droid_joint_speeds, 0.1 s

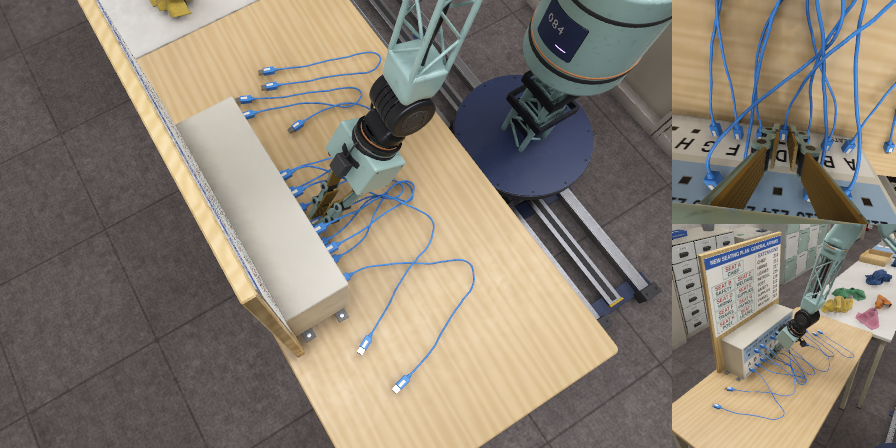R joints -9 50 117 15 -17 -6, 865 106 67, 50 0 -86, 0 100 0, 15. Torso joints 194. Camera 1017 463 1093, -15 -30 -94, -86 51 -2

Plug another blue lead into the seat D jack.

[0.01, 0.01, -0.05, 0.02, 0.04, -0.03, 1.00, 0.000]
